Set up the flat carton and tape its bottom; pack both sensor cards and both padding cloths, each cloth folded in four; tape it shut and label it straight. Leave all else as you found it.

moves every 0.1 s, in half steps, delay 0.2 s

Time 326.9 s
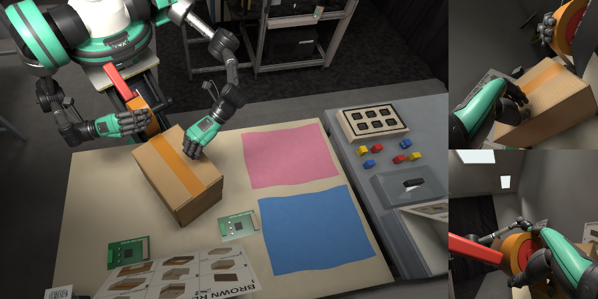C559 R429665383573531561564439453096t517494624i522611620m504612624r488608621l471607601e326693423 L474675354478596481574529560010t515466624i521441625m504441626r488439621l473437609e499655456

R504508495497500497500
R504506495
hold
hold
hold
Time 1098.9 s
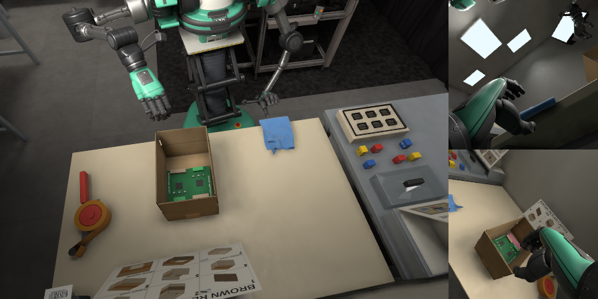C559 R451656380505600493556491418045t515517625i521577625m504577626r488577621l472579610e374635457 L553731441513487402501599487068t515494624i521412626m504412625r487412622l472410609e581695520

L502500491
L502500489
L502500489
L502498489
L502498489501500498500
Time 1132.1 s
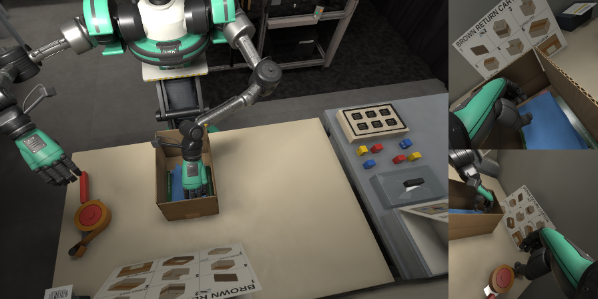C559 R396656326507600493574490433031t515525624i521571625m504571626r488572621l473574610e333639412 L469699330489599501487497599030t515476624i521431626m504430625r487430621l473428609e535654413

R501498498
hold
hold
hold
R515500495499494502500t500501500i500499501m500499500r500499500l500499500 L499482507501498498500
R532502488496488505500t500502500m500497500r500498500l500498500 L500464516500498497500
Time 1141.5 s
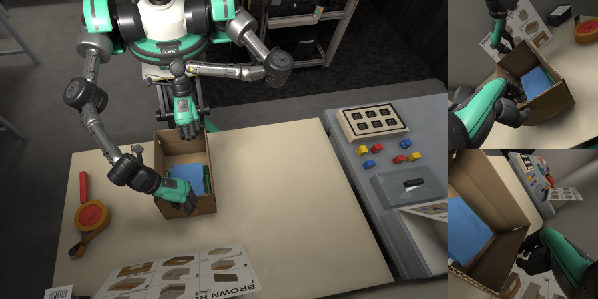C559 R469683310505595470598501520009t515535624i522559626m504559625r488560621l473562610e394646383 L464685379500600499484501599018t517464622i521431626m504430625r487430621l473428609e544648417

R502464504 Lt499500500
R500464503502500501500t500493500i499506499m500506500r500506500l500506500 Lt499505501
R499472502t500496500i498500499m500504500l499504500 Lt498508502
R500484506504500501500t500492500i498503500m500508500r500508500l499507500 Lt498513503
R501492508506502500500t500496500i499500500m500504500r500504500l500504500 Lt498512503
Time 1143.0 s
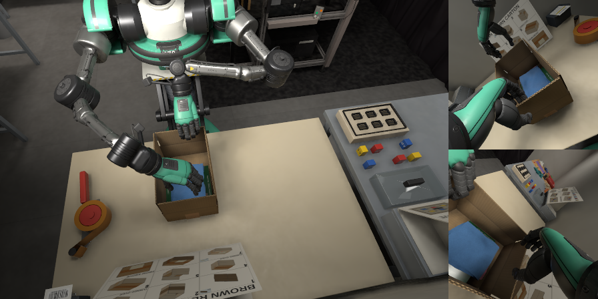C559 R469674323503598481599501517057t515511624i521583625m504583625r488583621l472586609e388644383 L464684379500600499484501599030t515476625i521431626m504430625r487430621l473428609e544648417

R495500530507500501500t500493500i500507500m500507500r500507500l500507499
R496500529509500502500t500497500i500503500m500502500r500503500l500503499
R495502527509500502500t500493500i500507500m500507500r500508500l500507498
R496502526507500501500t500497500i500503500m500503500r500503500l500502499
R495504524507500501500t500492500i500507500m500508500r500507500l500506498
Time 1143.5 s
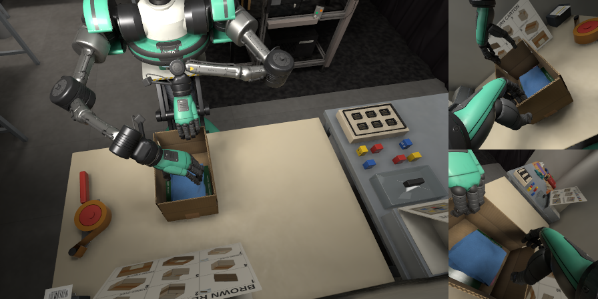C559 R469674331501599488599501517070t515504624i521590625m504589625r488590621l473592608e384646383 L464684379500600499484501599030t515476625i521431626m504430625r487430621l473428609e544648417

R496502520t500496500i500503500m500503500r500503500l500503499
R497502516504500501500t501492500i500508500m500508500r500508500l500506498
R499500510t501490498i500511498m500511499r500508500l499508496
R499500504503500500500t500489497i500512497m500513498r500511498l499509494
Rt500492497r500509498
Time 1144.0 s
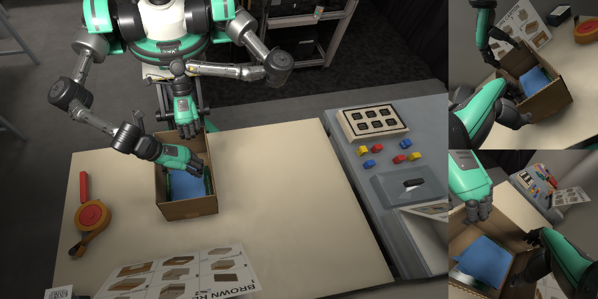C559 R468675337500600492599501517091t515494625i522600626m504599625r488600622l473599605e381647384 L464684379500600499484501599030t515476625i521431626m504430625r487430621l473428609e544648417

R500500500l500503498
hold
R502502501
R500508500
R500514500
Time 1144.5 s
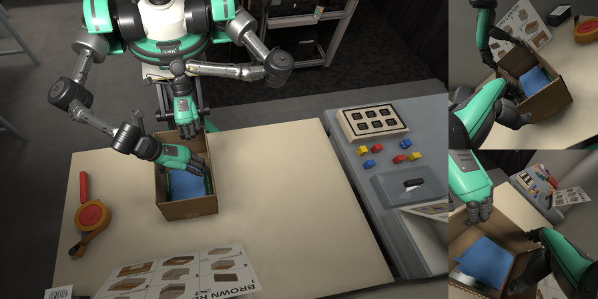C559 R467675337501600493599501517096t515484621i522610623m504610623r488610620l473604602e381647384 L464684379500600499484501599030t515476625i521431626m504430625r487430621l473428609e544648417

R500522497
R500526497
R498528499503500500500
R498530499
R500530500
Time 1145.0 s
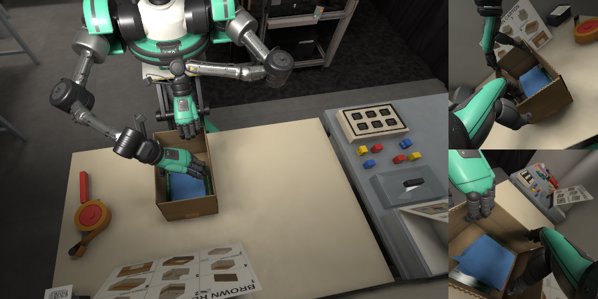C559 R468680337501600493599500517096t515484621i522610623m504610623r488611620l473604602e381649384 L464684379500600499484501599030t515476625i521431626m504430625r487430621l473428609e544648417

R500526500500498500500t500497498i500504497m500503498r500503498l500504497e499506502
R500524500503498500500m500504498e500502500
R500520500i499503498m500503498e502504501
R500516500t500497498i499503498m500503498r500503498l499508494
R500510500
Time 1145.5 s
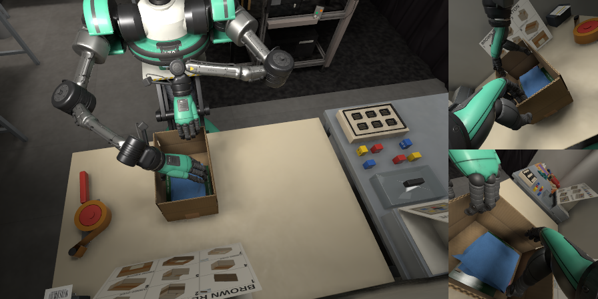C559 R467687337501600496598500518096t515482620i522613620m504613622r487613618l473605602e381652385 L464684379500600499484501599030t515476625i521431626m504430625r487430621l473428609e544648417

Ri500501499
Rl499504497
hold
hold
hold
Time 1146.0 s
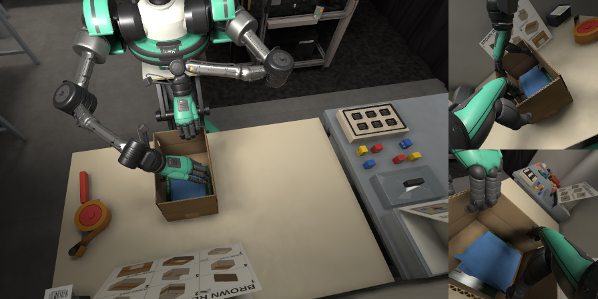C559 R467689337501600496598500518096t515479618i521615619m504615620r487616616l473611598e381653385 L464684379500600499484501599030t515476625i521431626m504430625r487430621l473428609e544648417

R500498500502500501500t500498500i500502499m500502499r500502499l499503498
Rt500497499i500503498m500503498r500503498l499504497
Rt501494496i500506496m500506496r500506496l500505496
Rt500498498i500501499m500501499r500501499l500501499
Rt497495496i500505496m500505496r500505496l499504496
Rt499498498i500502498m500502498r500502498l499502498
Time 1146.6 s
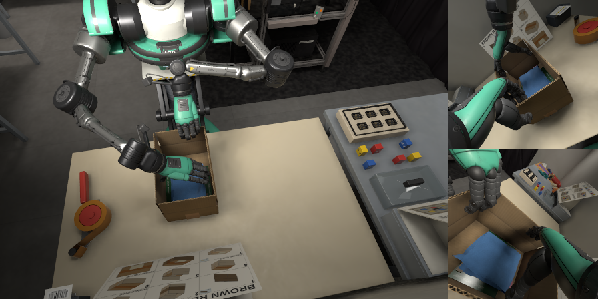C559 R468689337500600497598500518096t516476617i521618617m504618618r487619614l472615594e382652385 L464684379500600499484501599030t515476625i521431626m504430625r487430621l473428609e544648417

R497500500t500492494i500508494m500508494r500508494l498507493
Rt501497498i500502498m500502498r500502498l500502498
Rt500493493i500507494m500507494r500507495l499505494
Rt501494493m501507494r500505496l499504495
Rt500493493i500505496m501508494
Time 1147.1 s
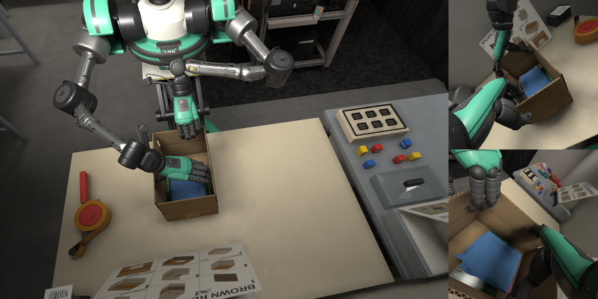C559 R467689337500600497598500518096t515470612i521625612m503625613r487626609l470621588e382653385 L464684379500600499484501599030t515476625i521431626m504430625r487430621l473428609e544648417

Rt500494494m501506495
hold
Rt500495495
hold
Rt501496496m500502499
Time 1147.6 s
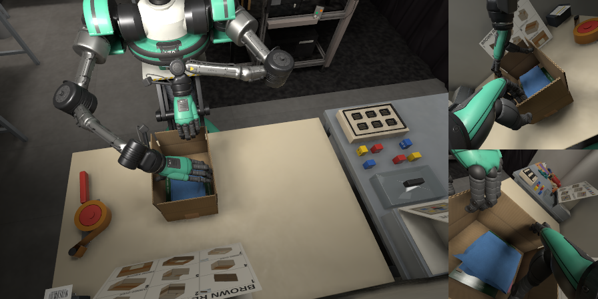C559 R467689337500600497598500518096t515465606i521630607m504631607r487631605l469625583e382653385 L464684379500600499484501599030t515476625i521431626m504430625r487430621l473428609e544648417

Rt501496497
Rm499502500 L500498497
R500500500t501496497 L500496494
R500502500 L498496490502498501500
L498496490
R500504500t500497498m500501500 L499498489
Rm499500500 L502498489
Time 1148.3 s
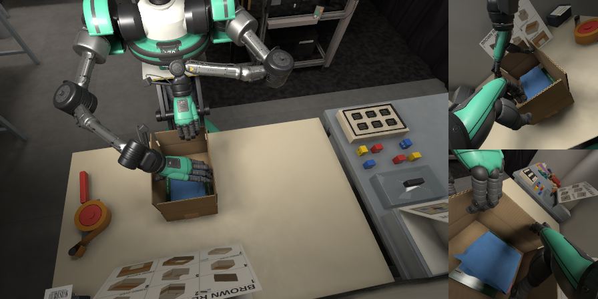C559 R467689336501600497598500518096t515463605i521630607m504632607r487631605l469625583e382653385 L464684378500600500483500599030t515476625i521431626m504430625r487430621l473428609e544648416

L502498489500498500500
Rt499498498m500499500 L502498489
L502498489
L503500487
Rt498499499 L503500487
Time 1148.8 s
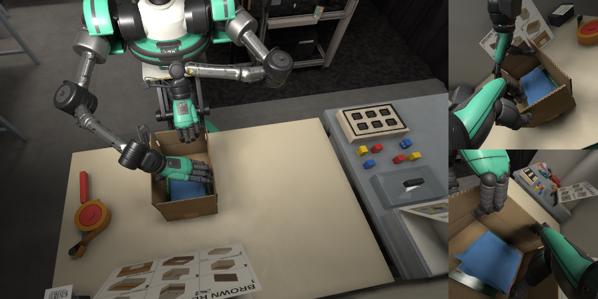C559 R467690337500600497598500518096t515462606i521630607m504631608r487631605l469625583e382653385 L464684375500600500482500598030t515476625i521431626m504430625r487430621l473428609e543648416

Rt501499498 L503500487
Rt501499498 L503500487t500498499
Rt499499499 L501500487t500497499
Rt499499499m501500500 L502500489
L502500489t501496499
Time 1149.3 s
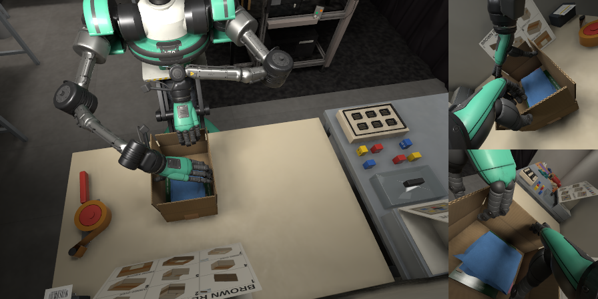C559 R467690336500600497598500518096t515463605i521630607m504630608r487631605l469625583e382653385 L465684372500600500482500598033t515479625i521431626m504430625r487430621l473428609e543648416

Rt499500499m501501500 L503502487t501495499
L502502489
Rt500499499 L502502489
Rt503499499 L502504489
Rt504499498 L502504489t500496500
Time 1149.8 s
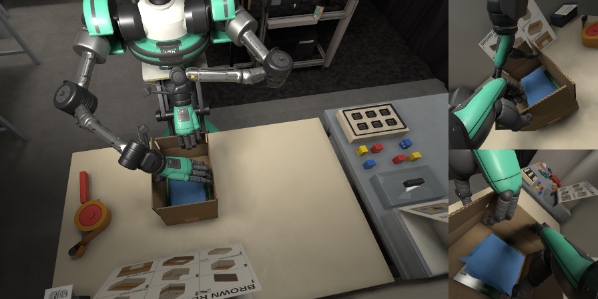C559 R467690336500600497598500518096t512464606i521630607m504630609r487631605l469625583e382653385 L465684369500600500482500598032t515477624i521431626m504430625r487430621l473428609e543648416

L502506489
Rt502498498 L502506489
Rt502497497 L502506489
Rm500502499 L502506489
Rt503497497 L504506490
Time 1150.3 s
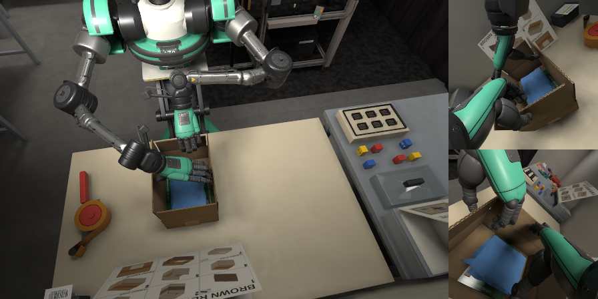C559 R467690337500600497598500518096t514465606i521630607m504630609r487631605l469625583e382653385 L465685366500600500482500598030t515475624i521431626m504430625r487430621l473428609e543648416

Rt503496497 L504508490
L502508489
R500500500t502496496m501502498 L502508489
L502506491t501495499
hold
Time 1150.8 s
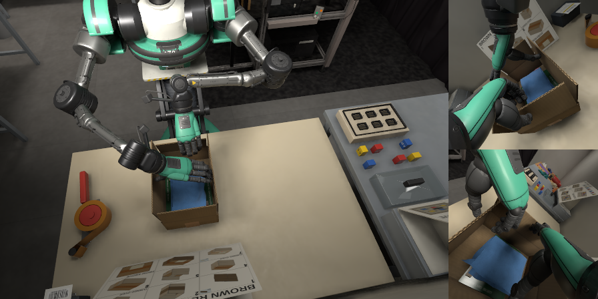C559 R467690337500600497598500518096t516463605i521630607m503630609r487631605l469625583e382653385 L466686364500600500482500598031t515477625i521431626m504430625r487430621l473428609e542649416

hold
Lt501494499
hold
Rt501499500i500498502m501500501r500498502l500499502 Lt501494499
Rt500504504i500498501m501500500r500495504l501496505
R500498500t500512509i500492504m500496502r500494505l502495506 Lt501494499
R500496500t500524514i500487507m500492503
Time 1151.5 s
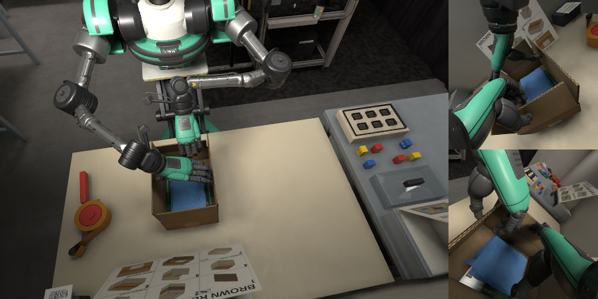C559 R467690337500600497598500518096t515463605i521629607m504630608r487630605l469625583e382653385 L466687363500600500482499598032t515477624i521431626m504430625r487430621l473428609e542649416

R500494500t501529514i499485508m500491504
R500494500t501526510i499487506m500493503r500498501l500499501 Lt500498500
Rt501520506i500490504m500494503r500497502l501498502 Lt500499500
R500498500t499478491i501508498m500502502r500495504l501495505 Lt500500501
R500498500t499477493i501510499m500498506l500495505
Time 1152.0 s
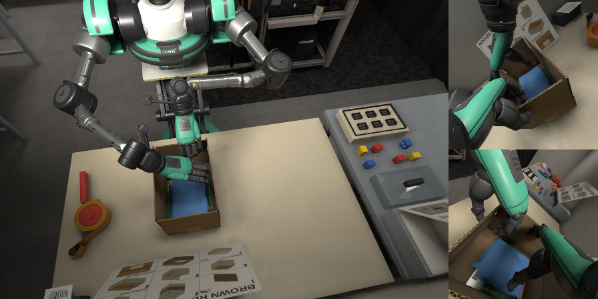C559 R467689337500600497598500518096t516493622i520612617m504620613r487624610l471620590e382652385 L466687363500600500482500598027t516473624i521431626m504430625r487430621l473428609e542649416

Rt499479493i500508499m500501503r500495504l500495504 Lt499501501
R500500500t500495498i500498502m500497503r500496503
Rt500504502 Lt499501500
Rt501517505i500489504m500494502 Lt500501499
R500498500t500499500i500498502m500498502r500497502l500498502 Lt500502499
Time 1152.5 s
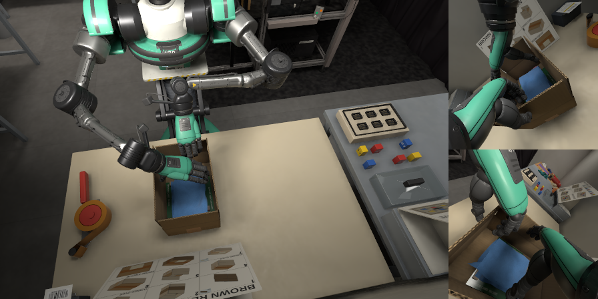C559 R467689336500600497598500518096t515477617i521618617m504619618r487617616l472612596e382652385 L466687362500600500482500598029t515474625i521431626m504430625r487430621l473428609e542649416

R500484500498500499500t500499500i500501500m501500500
R500468500496502499500t500504502i500498501m500498501r500496502l500496503 Lt500501500
R500454497493502499500t500500501i500496502m500496503r500495503l500496503
R501448496493502499500t500503502i500493505m500493505r500494503l500496503
R502452491491502498500t500501501i500493504m500491504r500495503l500495503
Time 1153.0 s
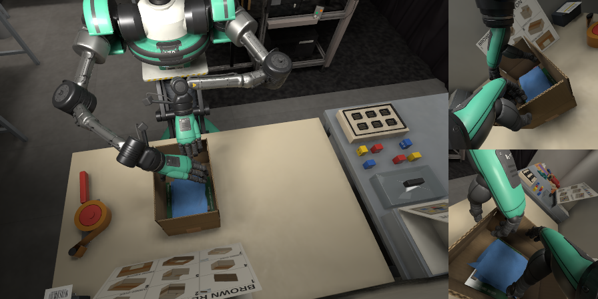C559 R467686336501600495599500517096t515483620i521613620m504615620r487613618l472610598e381651385 L466687362500600500482500598031t515476624i521431626m504430625r487430621l473428609e542649416

R503464487491504498500t500506503i500495503m500493503r500494501l500494504
R504474477490502496500t500508503i500496502m500495502r500495500
R505480467487502497500t500505502i500495501m500495501r500495500l500497502
R507486456486502498500t500506501i500491501m500495500r500495500l500495503
R508490448486502498500t500508500i500494500m500494499r500494500
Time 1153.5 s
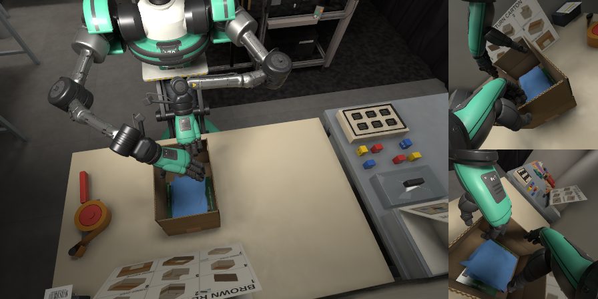C559 R468675333502599487599500515096t515489623i521605625m504605625r488604621l472602603e381647384 L466687363500600500482500598031t515476624i521431626m504430625r487430621l473428609e542649416

R509492444487502497500t500510500i500493499m500491500r500495500
R509494441487500497500t500507501i500501500m500498500r500496500l500498501
R510496443486500498500t501519500i500491501m500494500r500494500l500496502
R510498443486500498500t500500499i500496500l500498501
R510500440489500498500t500502499i500492499m500490500r500491500l500494502
